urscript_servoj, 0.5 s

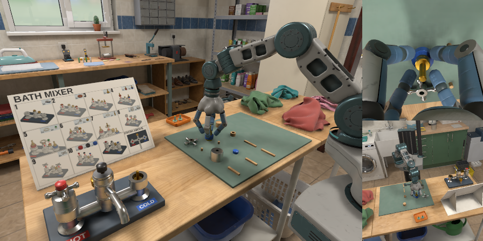R joints 26 -55 42 80 0 58 -111, 616 146 52, 0 0 -100, -75 66 0, 39, tips 0 -29 157, 29 0 157, 0 29 158, -28 0 158. Torso joints 571. Base. Camera -105 592 478, 84 -36 -41, -39 -92 2
servoj([0.4573, -0.9536, 0.7288, 1.3997, 0.0037, 1.0157, -1.9292])
rq_move(194)
set_thumb([0.000, -0.029, 0.157])
set_index([0.029, 0.000, 0.157])
set_middle([0.000, 0.029, 0.158])
set_ring([-0.028, 0.000, 0.158])
set_torso([0.571])
set_base([0.000, 0.000, 0.0000])

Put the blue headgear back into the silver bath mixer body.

rq_move(212)
set_thumb([0.000, -0.022, 0.157])
set_index([0.023, 0.000, 0.157])
set_middle([0.000, 0.022, 0.158])
set_ring([-0.021, 0.000, 0.158])
